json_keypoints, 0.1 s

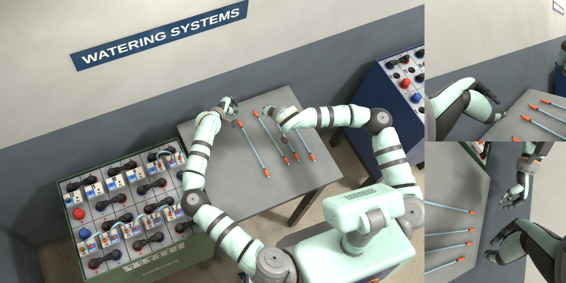R 591 -34 1059, 25 -54 -80, 77 61 -17, 5, tips 13 27 104, 13 52 105, 5 36 62. L 683 85 1024, 0 -61 -79, -91 32 -25, 5, tips 13 -26 104, 13 -52 105, 6 -37 62. Base. Camera -41 485 2394, 41 -17 -90, -35 -94 2
{"right": {"points": [561.1, 30.8, 1155.2, 581.5, -41.4, 1060.8, 600.9, -26.1, 1056.6], "thumb": [12.9, 26.7, 104.3], "index": [13.3, 52.2, 105.5], "middle": [4.8, 36.5, 62.2]}, "left": {"points": [683.6, 158.4, 1118.8, 672.0, 89.2, 1020.6, 694.9, 81.0, 1026.8], "thumb": [12.8, -26.3, 104.4], "index": [13.1, -51.6, 105.3], "middle": [5.7, -36.6, 62.5]}, "base": [0.0, 0.0, 0.000]}

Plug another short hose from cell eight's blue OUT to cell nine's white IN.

{"right": {"points": [559.3, 32.2, 1155.9, 578.8, -39.2, 1060.6, 598.0, -23.7, 1056.3], "thumb": [12.5, 26.1, 104.5], "index": [13.0, 52.3, 105.6], "middle": [4.7, 36.5, 62.3]}, "left": {"points": [682.5, 157.0, 1119.6, 671.0, 88.9, 1020.7, 693.6, 80.4, 1027.1], "thumb": [12.9, -26.9, 104.2], "index": [13.2, -52.2, 104.6], "middle": [5.7, -36.6, 61.8]}, "base": [0.0, 0.1, 0.000]}
